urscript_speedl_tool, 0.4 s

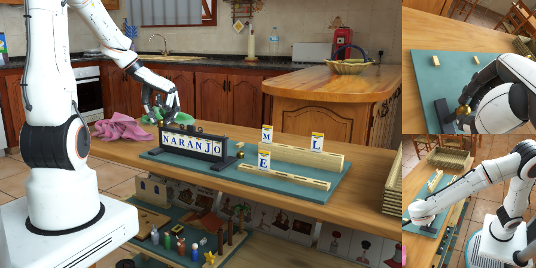R -144 297 1173, 0 100 2, 98 0 18, 15, tips 22 46 176, 34 83 178, 8 82 177, -15 61 79, -31 59 72. Camera 425, 0 29 96, 100 1 0

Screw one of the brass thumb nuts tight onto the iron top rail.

speedl(in_tool([-0.001, 0.001, 0.000, 0.00, 0.00, 2.02]), a=5)
rq_move(254)
set_thumb([0.000, 0.000, 0.000])
set_index([0.000, 0.000, 0.000])
set_middle([0.001, 0.002, 0.001])
set_ring([0.000, 0.000, 0.000])
set_little([0.000, 0.000, 0.000])
